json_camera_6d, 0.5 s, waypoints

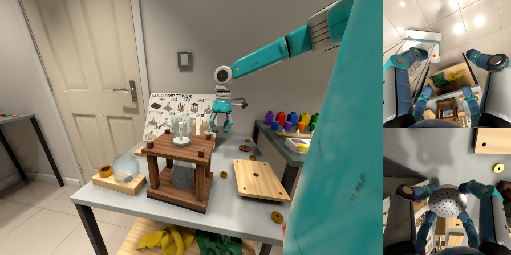R 125 2 565, -1 94 35, -82 19 -54, 52, tips 0 -30 122, 31 0 122, 0 35 123, -33 0 122. L -382 24 -193, 0 94 34, -98 6 -17, 77, tips 0 45 123, 45 0 123, 0 -46 123, -46 0 123. Base. Head -50 20. Camera 335, 0 -94 -34
{"right": {"position": [0.125, 0.002, 0.565], "rotation": [0.575, 0.292, -0.764, -0.818, 0.192, -0.542], "gripper": 0.052, "thumb": [0.000, -0.030, 0.122], "index": [0.031, 0.000, 0.122], "middle": [0.000, 0.035, 0.123], "ring": [-0.033, 0.000, 0.122]}, "left": {"position": [-0.382, 0.024, -0.193], "rotation": [0.184, 0.340, -0.922, -0.983, 0.060, -0.174], "gripper": 0.077, "thumb": [0.000, 0.045, 0.123], "index": [0.045, 0.000, 0.123], "middle": [0.000, -0.046, 0.123], "ring": [-0.046, 0.000, 0.123]}, "base": [0.000, 0.000, 0.000], "head": [-0.871, 0.348]}

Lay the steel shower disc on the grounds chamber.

{"right": {"position": [0.031, -0.065, 0.412], "rotation": [0.931, 0.135, -0.340, -0.365, 0.314, -0.876], "gripper": 0.037, "thumb": [0.000, 0.002, 0.104], "index": [-0.012, 0.001, 0.094], "middle": [-0.001, -0.013, 0.092], "ring": [0.013, 0.001, 0.092]}, "left": {"position": [-0.382, 0.024, -0.193], "rotation": [0.184, 0.340, -0.922, -0.983, 0.060, -0.174], "gripper": 0.078, "thumb": [0.000, 0.045, 0.123], "index": [0.045, 0.000, 0.123], "middle": [0.000, -0.046, 0.123], "ring": [-0.046, 0.000, 0.123]}, "base": [0.000, 0.000, 0.000], "head": [-0.870, 0.348]}
